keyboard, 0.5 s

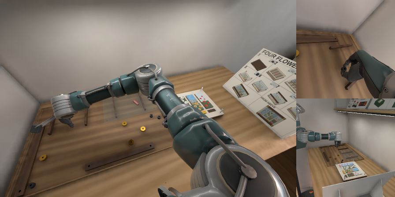R -393 516 314, -1 100 0, -83 -1 55, 3, tips 15 34 124, 16 60 125, 7 44 66, -10 41 58, -22 40 53. Base. Head -38 46. Camera 560, 0 72 69, 100 0 0

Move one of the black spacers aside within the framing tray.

> d63 f16 s70 x3 middle 0 1 -3 ring 0 1 -2 little -1 1 -2
